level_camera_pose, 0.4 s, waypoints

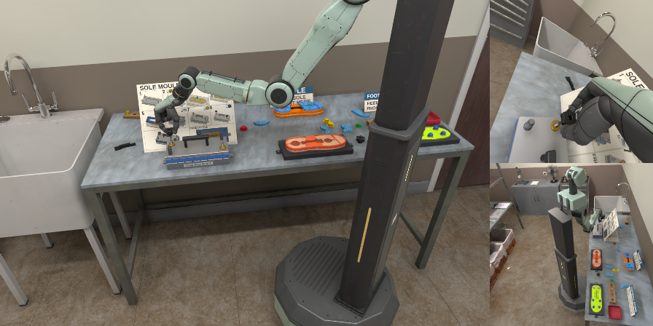R -342 687 1268, 0 100 0, -91 0 41, 17, tips 20 31 148, 21 80 150, 8 54 76, -14 51 68. Base. Camera 825, -2 57 82, 100 4 0
R414672567500600500409500541017t500500500i500500500m500500500r500500500 B500500500

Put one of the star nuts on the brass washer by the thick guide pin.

R414673567500600500408500540002t501512497i502488497m500499501r500499500
